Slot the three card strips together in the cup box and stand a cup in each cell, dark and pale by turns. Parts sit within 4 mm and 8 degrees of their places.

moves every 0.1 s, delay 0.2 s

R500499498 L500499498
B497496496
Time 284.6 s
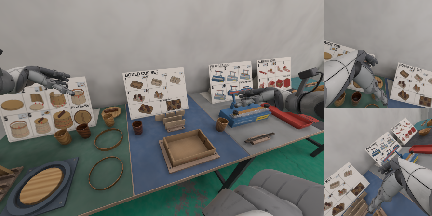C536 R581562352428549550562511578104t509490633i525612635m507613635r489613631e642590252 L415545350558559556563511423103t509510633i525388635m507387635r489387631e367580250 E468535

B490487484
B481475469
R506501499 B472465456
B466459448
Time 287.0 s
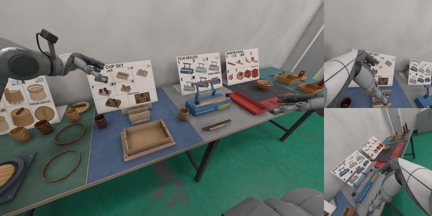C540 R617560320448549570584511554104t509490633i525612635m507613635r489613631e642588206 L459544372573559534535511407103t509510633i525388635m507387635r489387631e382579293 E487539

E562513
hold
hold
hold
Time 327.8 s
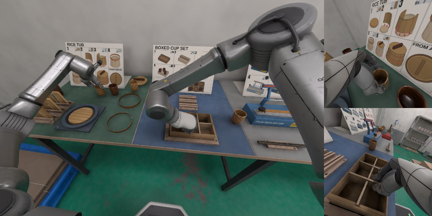C544 R530614334508596527599497484000t517541634i527557635m507558635r489546560e567519323 L397607412517593532588500453047t513484634i526420635m506420635r489456566e376579305 E506543

Rt496512496 Lt501486499r500499497
Rt496512496 Lt501486498
Rt496512496 Lt501486498r500499498
Rt497510497i498494498 L501498499t501486498r500498499
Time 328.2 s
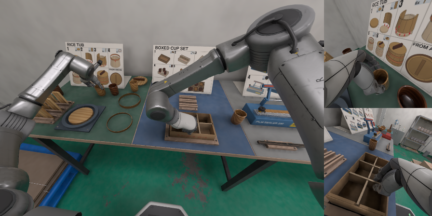C544 R530614334508596527599497484000t517541634i527557635m507558635r489546560e567519323 L397607412517593532588500453048t513484634i526420636m507420635r489455562e376579305 E506543

Rt498504499i499498500m500499500 L501492499t501486498
Rt500499500i500501500m500501500 L501484498t500486498
L504480494t500486498e502497503
Rt500499500m500501500 L510480490t500486498e501497502
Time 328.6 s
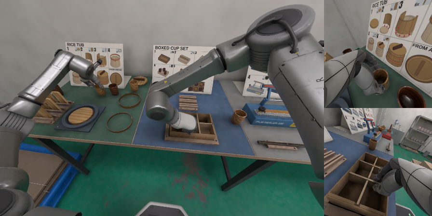C544 R530614334508596527599497484002t517540634i527557636m507559635r489546560e567519323 L397605412517593532588500453047t513484634i526420636m507420636r489453560e376578305 E506543

Ri500501500m500501500 L520484481t500486498
Rt500498500i500503500m500502500 L530487471t500486498e494490497
Rt499494500i500508500m500507500r500499502 L537490464t500486498m500507498e492484496
Rt498491500i500513500m500510500r500499506 L539490461t500486498e493481498
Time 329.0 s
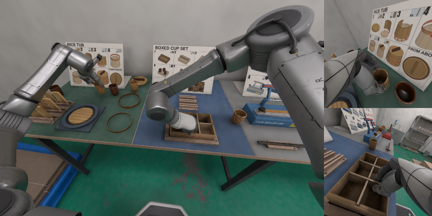C544 R530615334508596527599497484005t517538634i527559636m507560635r489546560e567520323 L404598405517593533588500453047t513484634i526420636m507420636r489453560e374575304 E506543

R501493499t498489500i499512500m500511500r500498508 L540491461499500500500t500486498e496478502
R501485499t499493500i499508500r500498507 L540492462t500486498e498472505
R503476500t500498500r500499505 L542492463t500486498e502469509
R506470501500501500500 L543492464t500486498e507472513
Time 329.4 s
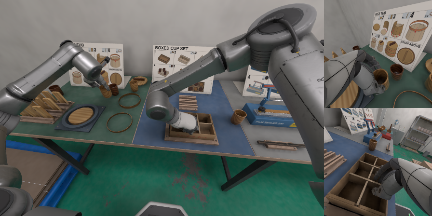C544 R530612334508596527599497483029t515527634i526573636m507572635r489544568e568517323 L421595389516593534589501453047t513484634i526420636m507420635r489453560e371565304 E506543

R517469506500502500500r500500502 L544493466t500486498e514472518
R528472512500504500500 L546494468t500486498e518473522
R537474516500505500500 L548495469t500486498e525474526
R542474517500505499500 L549495471t500486498
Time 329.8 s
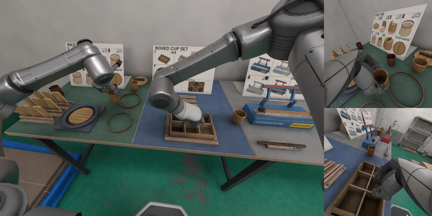C544 R536600337508596527598497480030t515528634i526574636m507573635r489543571e576509319 L439593375517593534589501454047t513484634i526420636m507420635r489453560e376554310 E506543

R544476515500505499500 L549496472t500486498e536473529
R545478514501506500500 L549497474t500486498e541465529
R547480511501506500500e529482479 L550496475t500486498e546467528
R548481509500506499500e525481478 L551498476t500486498e552471527
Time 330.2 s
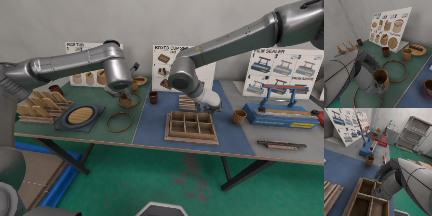C544 R554589344510596526596497473030t515528634i526574636m507573635r489543571e592503311 L459591364517593533589501453047t513484634i526420636m507420635r489453560e390542322 E506543

R549483507500506499500e528489478 L552499477t500486498e557469524
R550486506500507500500e531497479 L552499479t500486498e560468520
R551489503501507500500 L552498479t500486498e563467514
R551490500501507499500 L551498479t500486498e565466508
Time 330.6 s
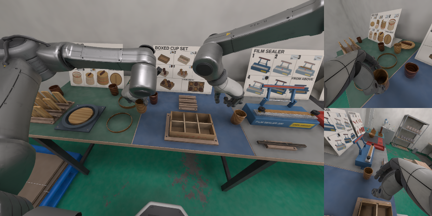C544 R575583348513596524593497464030t515528634i526574636m507573635r489543571e605498301 L480591355517593533588501453047t513484634i526420636m507420635r489453560e413529333 E506543

R551493498500506499500 L551499478t500486498e566466502
R551495496500506499500 L550499478t500486498e566467496
R552497494501507499500 L550498479t500486498e565468490
R551498493501507499500 L550498479t500486498e564470484
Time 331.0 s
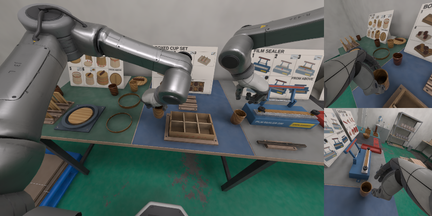C544 R597580348515596523590497456030t515528634i526574636m507573635r489543571e618498291 L502591346516593533589501454047t513484634i526420636m507420635r489453560e442514334 E506543

R550499492500507499500 L549499479t500486498e559482484
R550499492500507499500 L548499479t500486498e551497488
R549498493500506500500 L542499482t500486498e543502490
R548498493500506499500e520512481 L535499485t500486498e538495485
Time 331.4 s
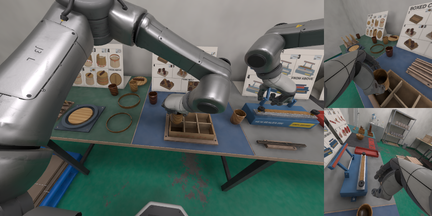C544 R619580345517596522584497446030t515528634i526574636m507573635r489543571e628501281 L523591338516593533589501454047t513484634i526420636m507420635r489453560e467506328 E506543

R543498493500506499500 L525499489t500486498e528493486
R536499494501505499500 L516498492t500486498
R525499496501503499500 L506498496t500486498
R514498497500502499500 Lt500486498
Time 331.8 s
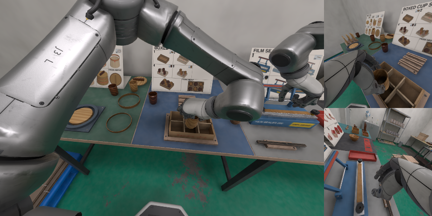C544 R638580343519596520580497440030t515528634i526574636m507573635r489543571e635505273 L535591333516593533589501454047t513484634i526420636m507420635r489453560e480504323 E506543

R506498498 Lt500486498
Lt500486498
Lt500486498
Lt500486498
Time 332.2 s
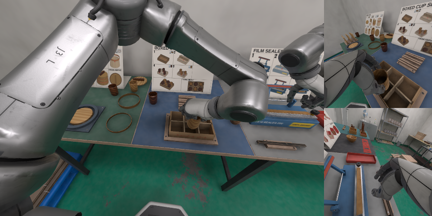C544 R643580342520596520579496438030t515528634i526574636m507573635r489543571e637505271 L536591333517593532588500453047t513484634i526420636m507420635r489453560e480504322 E506543

Lt500486498
Lt499486498
R498498500 L498500499t499486498
R496498500 L497500499t499486498
Lt499486498
Lt499486498
Lt499486498
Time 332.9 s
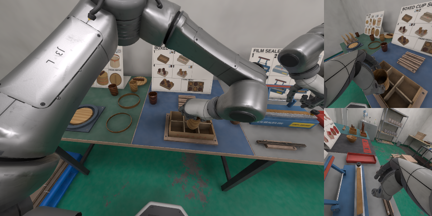C544 R642580342520596520579496438030t515528634i526574636m507573635r489543571e636505271 L535591333517593532588500453047t513484634i526420636m507420635r489453560e480504323 E506543

Lt499486498
L499500499t499486498
L498505499t499486498
L498511500499500500500t499486498
R499498499 L499519500t499486498
L499525500t499486498i500507499
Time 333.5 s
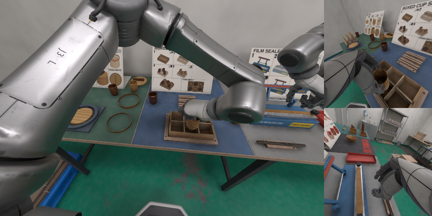C544 R642580342520596520579496438030t515528634i526574636m507573635r489543571e636505272 L535594333516593532588500453047t513484634i526420636m507420635r489453560e480506323 E506543

L499525499t499486498
L499520499t499486498
L499514499t499486498
L499509499500500500500t499486498
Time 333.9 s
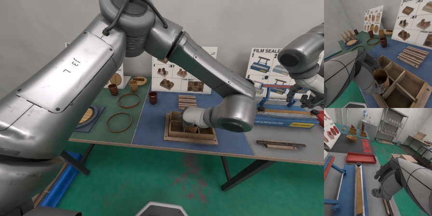C544 R642580342520596520579496438030t515528634i526574636m507573635r489543571e636505271 L535604333516593532588500453047t513484634i526420636m507420635r489453560e483513325 E506543

L499504499t499486498
Lt499486498
Lt499486498
Lt499486498
